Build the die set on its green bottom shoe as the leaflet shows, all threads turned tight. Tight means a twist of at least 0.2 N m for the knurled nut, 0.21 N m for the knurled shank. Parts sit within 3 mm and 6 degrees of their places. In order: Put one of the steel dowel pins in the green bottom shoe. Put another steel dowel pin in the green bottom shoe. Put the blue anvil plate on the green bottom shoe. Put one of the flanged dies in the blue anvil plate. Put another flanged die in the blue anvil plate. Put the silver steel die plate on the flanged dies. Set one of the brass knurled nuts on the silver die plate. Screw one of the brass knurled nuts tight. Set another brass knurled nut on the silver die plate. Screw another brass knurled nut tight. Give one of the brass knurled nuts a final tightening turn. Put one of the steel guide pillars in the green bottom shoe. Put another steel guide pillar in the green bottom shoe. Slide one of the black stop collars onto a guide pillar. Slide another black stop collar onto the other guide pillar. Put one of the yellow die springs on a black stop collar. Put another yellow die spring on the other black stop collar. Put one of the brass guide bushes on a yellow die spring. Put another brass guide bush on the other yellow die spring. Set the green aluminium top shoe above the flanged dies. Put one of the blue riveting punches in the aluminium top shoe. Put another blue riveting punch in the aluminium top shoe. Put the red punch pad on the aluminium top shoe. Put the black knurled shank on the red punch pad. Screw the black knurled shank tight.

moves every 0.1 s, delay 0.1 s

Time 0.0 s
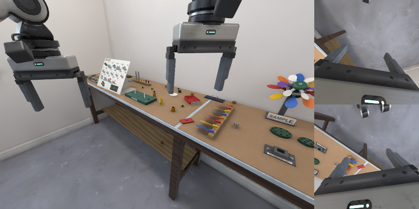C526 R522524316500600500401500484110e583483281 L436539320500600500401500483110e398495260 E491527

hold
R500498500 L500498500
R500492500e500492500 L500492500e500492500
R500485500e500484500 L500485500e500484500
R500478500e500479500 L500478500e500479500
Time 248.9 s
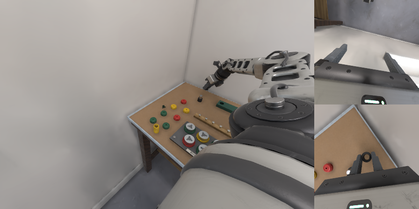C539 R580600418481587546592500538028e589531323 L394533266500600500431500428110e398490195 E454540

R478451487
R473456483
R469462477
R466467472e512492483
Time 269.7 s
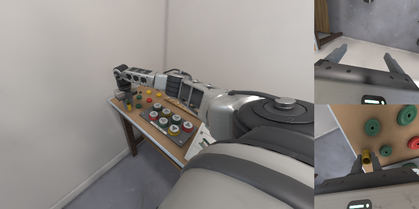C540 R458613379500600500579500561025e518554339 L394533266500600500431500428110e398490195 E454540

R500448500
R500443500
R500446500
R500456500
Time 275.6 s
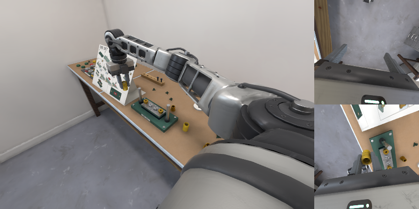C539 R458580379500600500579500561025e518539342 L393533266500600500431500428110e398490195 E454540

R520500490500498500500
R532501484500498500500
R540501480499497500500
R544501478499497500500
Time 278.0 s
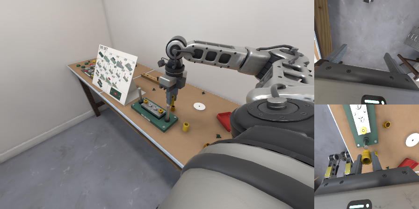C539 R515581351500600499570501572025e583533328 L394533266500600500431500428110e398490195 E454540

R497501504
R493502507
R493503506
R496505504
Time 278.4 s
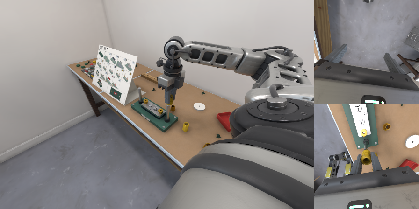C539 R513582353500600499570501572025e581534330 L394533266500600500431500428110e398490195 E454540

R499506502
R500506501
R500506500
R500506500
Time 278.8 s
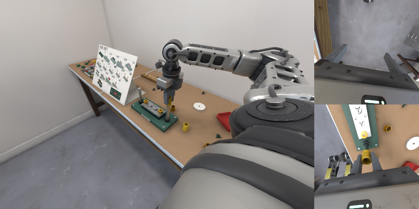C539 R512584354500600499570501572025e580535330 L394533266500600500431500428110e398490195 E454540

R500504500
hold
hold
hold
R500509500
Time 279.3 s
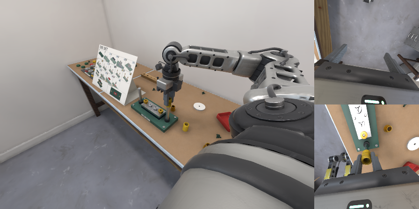C539 R512586354500600499570501572025e580535330 L394533266500600500431500428110e398490195 E454540

R500520500
R500530500
R500535500
R500534500
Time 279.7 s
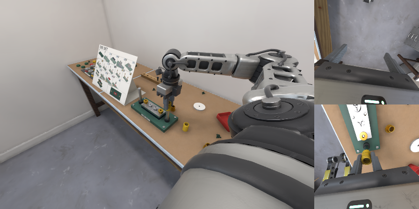C539 R512595354500600499570500572025e580536330 L394533266500600500431500428110e398490195 E454540

R500529500
R500519500
R500510499
hold
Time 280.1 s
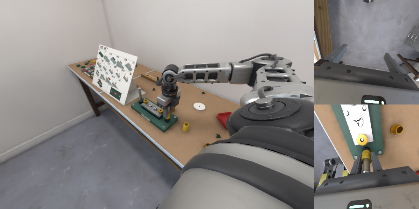C539 R512606354500600499570500572025e579538331 L394533266500600500431500428110e398490195 E454540

R500501500
hold
hold
R500500500
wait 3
R500500500500500500510
hold
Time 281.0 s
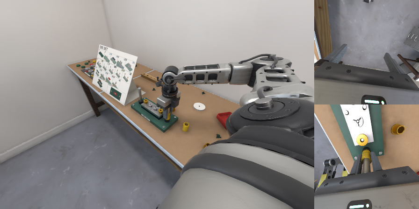C539 R512606353500600499570500572025e579538331 L394533266500600500431500428110e398490195 E454540

hold
hold
R500496500
R500487501
R500475501501500499500
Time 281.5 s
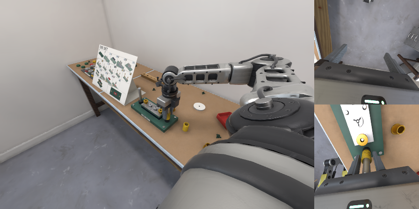C539 R512606353500600499570500572035e580538331 L394533266500600500431500428110e398490195 E454540

R500463500
R500458499
R502464497
R507477494
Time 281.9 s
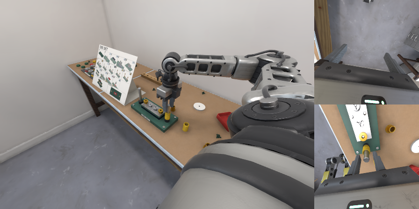C539 R512592354501600501570499572035e580536330 L394533266500600500431500428110e398490195 E454540

R516492487
R524506482500500500509
R531521481
R533531484
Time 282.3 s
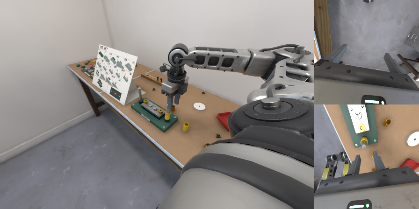C539 R520588348501600501570499572044e589528322 L394533266500600500431500428110e398490195 E454540

R531536489
R526535493
R519528496500501501500
R511519499
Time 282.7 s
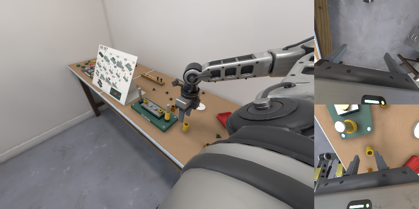C539 R532601343501600500570499572044e594522317 L394533266500600500431500428110e398490195 E454540

R505509500500500500500
hold
hold
R500506500
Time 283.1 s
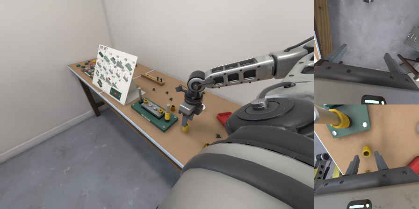C539 R535606343500600500570500571044e594521316 L394533266500600500431500428110e398490195 E454540

R499513501
R500520500
R500523500
R500517500
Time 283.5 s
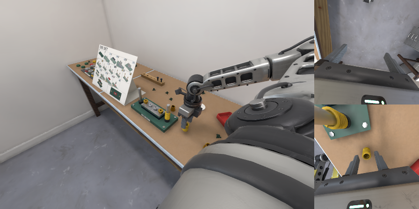C539 R535611343500600500570500571044e593523318 L394533266500600500431500428110e398490195 E454540

R500508500
R500502500
hold
hold
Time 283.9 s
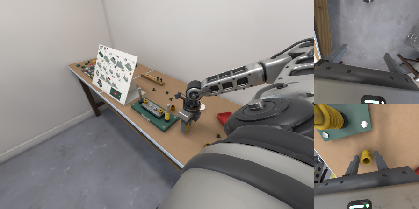C539 R535616343500600500570499571044e592524319 L394533266500600500431500428110e398490195 E454540

R500500500500500500460
R500500500500500500460
R500500500500500500467
hold
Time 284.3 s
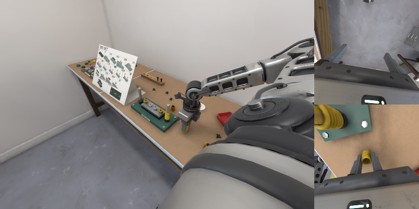C539 R535616343500600500570499571026e592524319 L394533266500600500431500428110e398490195 E454540

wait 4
R499491503500499500500
R498481508500498500500
R494475519500497500500
R489474529500495500500
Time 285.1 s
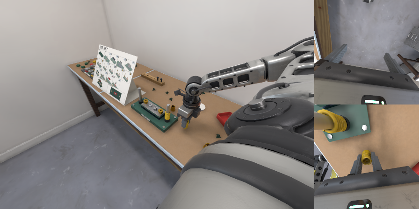C539 R533609347500600501568499573026e592524319 L394533266500600500431500428110e398490195 E454540

R482474536500494500500
R478474539500494500500
R475474539500494500500
R472476537500494500500
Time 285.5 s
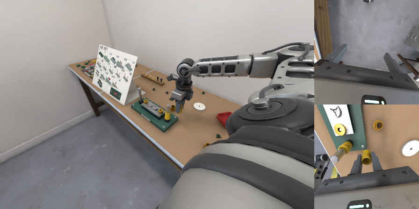C539 R526599361500600500562500578026e588529324 L394533266500600500431500428110e398490195 E454540

R468478535500493500500
R465479533501493500500e461518525
R461480530501493500500
R459481528501494500500
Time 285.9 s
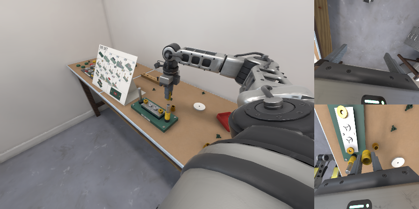C540 R512590376500600500554500584026e574539334 L394533266500600500431500428110e398490195 E454540

R457484525501494500500
R454486522501493500500
R453488517501493500500
R454491513501493500500
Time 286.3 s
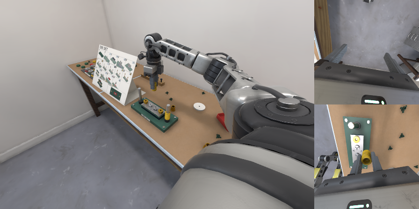C539 R490583387500600500544500590026e546542344 L394533266500600500431500428110e398490195 E454540

R463494508501494500500
R474497504500495500500
R487499502
R496500501
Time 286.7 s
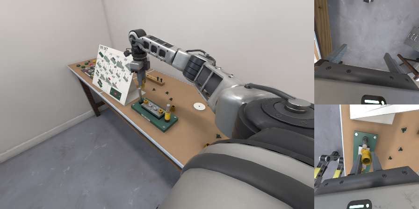C539 R478581389500600500537500593026e534541344 L394533266500600500431500428110e398490195 E454540

hold
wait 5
R495501501
R491502502
R491504502
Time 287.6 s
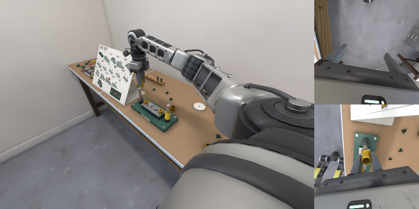C539 R477581389500600500537500593026e532541344 L393533266500600500431500428110e398490195 E454540

R494505501
R498506501
R499507501
R500507500
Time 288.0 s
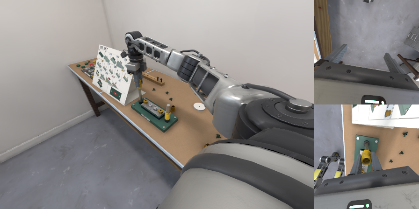C539 R475583390500600500537500593026e529541344 L394533266500600500431500428110e398490195 E454540

R500506500
R500503500
hold
hold
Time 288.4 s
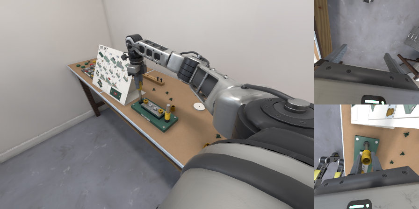C539 R475586390500600500537500593026e529542344 L394533266500600500431500428110e398490195 E454540

R500510499
R500520500
R500530500
R500535500
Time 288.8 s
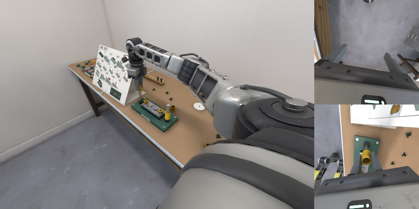C539 R475590390500600500537500593026e529544344 L394533266500600500431500428110e398490195 E454540

R500534500
R500529500
R500519500
R500510500
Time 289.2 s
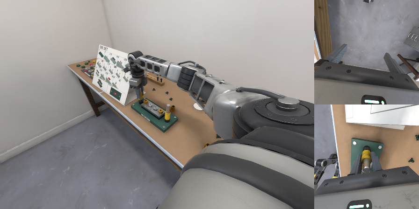C539 R474604390500600500537500593026e529549342 L394533266500600500431500428110e398490195 E454540

R500504500
hold
hold
R500500500
hold
